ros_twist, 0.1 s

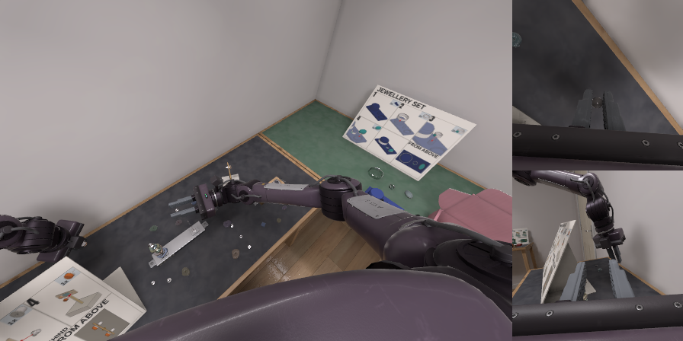R 459 168 1042, -17 98 12, 99 17 0, 30. L 469 505 948, 26 21 -94, 92 -34 18, 14. Base. Head -15 52. Camera 129 -16 1603, 59 -16 -79, -26 -97 0

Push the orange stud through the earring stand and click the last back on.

right_twist: {linear: {x: 0.000, y: 0.000, z: 0.000}, angular: {x: 0.00, y: 0.00, z: 0.00}}
right_gripper: {position: 0.030}
left_twist: {linear: {x: 0.046, y: -0.224, z: 0.071}, angular: {x: -0.30, y: -0.25, z: -0.49}}
left_gripper: {position: 0.000}
cmd_vel: {linear: {x: 0.000, y: 0.000}, angular: {z: 0.00}}
head: {pan: 0.00, tilt: 0.00}
